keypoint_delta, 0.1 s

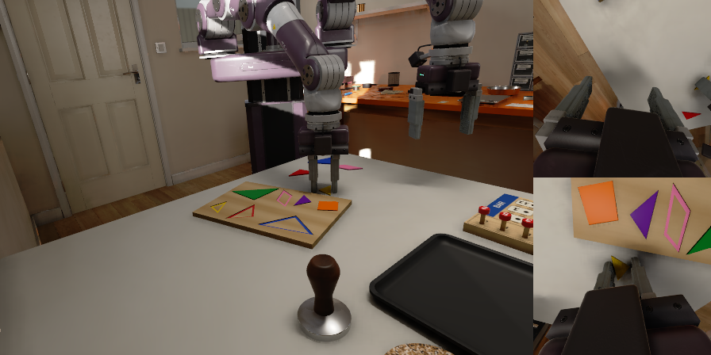R 100 265 630, -1 100 -3, -98 0 19, 31. L 333 165 639, 0 100 0, -100 0 -7, 94. Camera 277, -3 35 94, 100 8 0

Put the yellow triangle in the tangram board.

R500501500497500500506500499 L500500500
